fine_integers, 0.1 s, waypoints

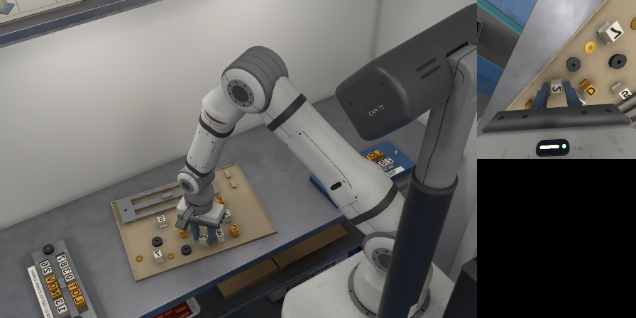R 494 215 32, 0 0 -100, 76 65 0, 32. Base. Camera -361 558 1159, 64 -34 -68, -50 -86 -4
49380,21548,3231,-13195,-28470,-18,3175,0,0,0

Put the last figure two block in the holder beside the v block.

49370,21540,3253,-13316,-28408,-4,0,-11,0,0
